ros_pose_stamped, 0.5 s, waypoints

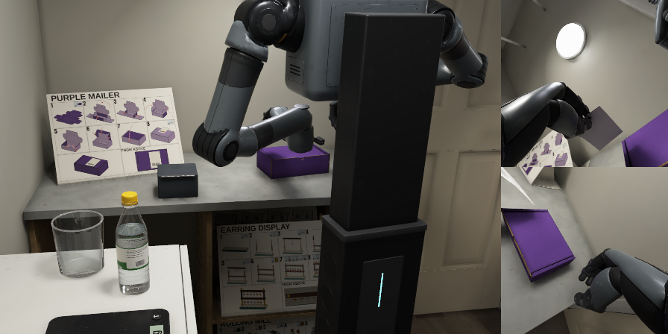R 549 -271 1001, -15 -8 -99, 87 47 -17, 24, tips 17 27 123, 25 66 125, 6 67 125, -14 67 121. L 477 21 1034, 83 9 -54, -55 2 -84, 0, tips 17 -41 123, 24 -53 124, 6 -52 124, -13 -49 120. Base. Camera -1048 625 1457, 89 -31 -33, -32 -95 2
right_pose: {position: {x: 0.5494, y: -0.2710, z: 1.0008}, orientation: {x: -0.510, y: -0.856, z: 0.073, w: 0.045}}
right_gripper: {position: 0.0236}
right_thumb: {thumb_x: 0.0168, thumb_y: 0.0267, thumb_z: 0.1234}
right_index: {index_x: 0.0253, index_y: 0.0664, index_z: 0.1247}
right_middle: {middle_x: 0.0056, middle_y: 0.0673, middle_z: 0.1245}
right_ring: {ring_x: -0.0144, ring_y: 0.0670, ring_z: 0.1209}
left_pose: {position: {x: 0.4771, y: 0.0210, z: 1.0343}, orientation: {x: -0.629, y: 0.613, z: -0.306, w: 0.366}}
left_gripper: {position: 0.0000}
left_thumb: {thumb_x: 0.0169, thumb_y: -0.0405, thumb_z: 0.1227}
left_index: {index_x: 0.0241, index_y: -0.0535, index_z: 0.1243}
left_middle: {middle_x: 0.0056, middle_y: -0.0517, middle_z: 0.1244}
left_ring: {ring_x: -0.0128, ring_y: -0.0491, ring_z: 0.1198}
base: {forward: 0.0000, left: 0.0000, turn_left: 0.000}

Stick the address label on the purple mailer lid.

right_pose: {position: {x: 0.5489, y: -0.2707, z: 1.0005}, orientation: {x: -0.510, y: -0.856, z: 0.073, w: 0.045}}
right_thumb: {thumb_x: 0.0168, thumb_y: 0.0263, thumb_z: 0.1234}
right_index: {index_x: 0.0255, index_y: 0.0667, index_z: 0.1243}
right_middle: {middle_x: 0.0056, middle_y: 0.0675, middle_z: 0.1244}
right_ring: {ring_x: -0.0144, ring_y: 0.0669, ring_z: 0.1209}
left_pose: {position: {x: 0.5224, y: -0.0965, z: 1.0166}, orientation: {x: -0.624, y: 0.609, z: -0.339, w: 0.352}}
left_thumb: {thumb_x: 0.0188, thumb_y: -0.0517, thumb_z: 0.1186}
left_index: {index_x: 0.0231, index_y: -0.0467, index_z: 0.1217}
left_middle: {middle_x: 0.0056, middle_y: -0.0453, middle_z: 0.1211}
left_ring: {ring_x: -0.0127, ring_y: -0.0492, ring_z: 0.1198}
